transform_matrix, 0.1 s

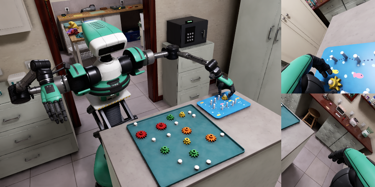R 359 -381 1148, 0 -1 -100, 100 -8 0, 96, tips 15 -12 123, 21 106 124, 4 106 125, -13 107 122, -28 104 102. L 531 590 920, 2 3 -100, -85 -52 -3, 36, tips 15 -21 124, 24 -72 125, 6 -72 126, -10 -40 66, -22 -39 59. Base. Camera 1177 -467 1665, -72 45 -52, 57 82 -7
right matrix: 0.084 0.996 -0.004 0.359 0.996 -0.084 -0.006 -0.381 -0.006 -0.004 -1.000 1.148; gripper: 0.096; thumb: 0.015 -0.012 0.123; index: 0.021 0.106 0.124; middle: 0.004 0.106 0.125; ring: -0.013 0.107 0.122; little: -0.028 0.104 0.102
left matrix: 0.524 -0.852 0.016 0.531 -0.852 -0.524 0.025 0.590 -0.013 -0.027 -1.000 0.920; gripper: 0.036; thumb: 0.015 -0.021 0.124; index: 0.024 -0.072 0.125; middle: 0.006 -0.072 0.126; ring: -0.010 -0.040 0.066; little: -0.022 -0.039 0.059
base: 0.000 0.000 0.000

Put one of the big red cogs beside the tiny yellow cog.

right matrix: 0.084 0.996 -0.004 0.359 0.996 -0.084 -0.005 -0.381 -0.006 -0.004 -1.000 1.148
left matrix: 0.509 -0.861 0.017 0.534 -0.861 -0.509 0.025 0.580 -0.013 -0.027 -1.000 0.945; little: -0.021 -0.039 0.060
